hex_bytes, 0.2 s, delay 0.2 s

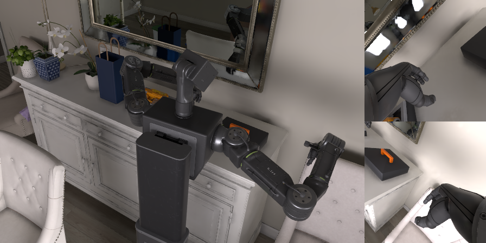R 574 927 1080, -19 98 7, 36 0 93, 22, tips 13 15 105, 13 63 106, 5 36 62, -8 34 55, -18 33 50. L 114 992 1622, 0 100 -1, -56 -1 -83, 35, tips 13 -16 104, 18 -63 105, 3 -64 105, -11 -64 102, -23 -65 92. Base. Camera 2078, 2 57 82, 100 -4 0

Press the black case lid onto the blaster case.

7FC801801800800800BB5800800800800800800800800800800800800800800800A508157F3800800800905800800800800800800800800800800800800800800800800800800
